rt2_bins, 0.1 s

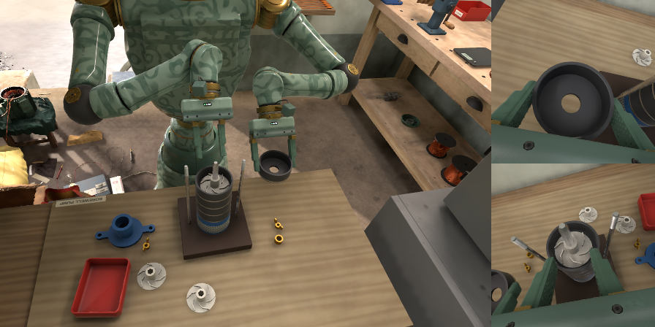R 510 -5 261, 71 0 -71, -1 -100 -1, 42. L 506 165 185, 72 0 -70, -1 -100 0, 87. Base. Camera 998 -91 782, -63 22 -74, 23 97 10

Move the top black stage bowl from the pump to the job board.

0 128 128 128 128 128 128 157 128 129 121 128 128 128 76 128 128 128
